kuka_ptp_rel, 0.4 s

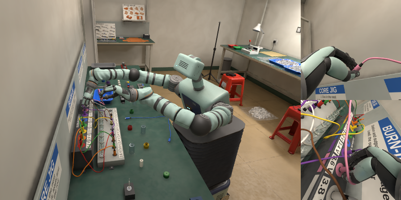R joints 109 60 -67 55 125 -69 -29, 782 -249 143, 30 -11 -95, 52 85 7, 22, tips 12 22 104, 20 55 105, 5 57 105. L joints 118 56 -70 96 27 -79 134, 755 84 354, 89 -26 -37, -44 -35 -83, 7, tips 14 -27 104, 20 -48 105, 8 -46 104. Torso joints 71. Base. Camera 946 884 747, -42 -79 -45, -89 45 5

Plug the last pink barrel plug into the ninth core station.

R: PTP_REL {A1 1.02, A2 -0.36, A3 0.36, A4 -1.40, A5 0.62, A6 -1.64, A7 0.06}
R: GRIP(20.1)
R: SET_thumb({thumb_x 0.2, thumb_y 1.2, thumb_z 0.2})
R: SET_middle({middle_x 1.0, middle_y -0.9, middle_z 0.5})
L: GRIP(0.0)
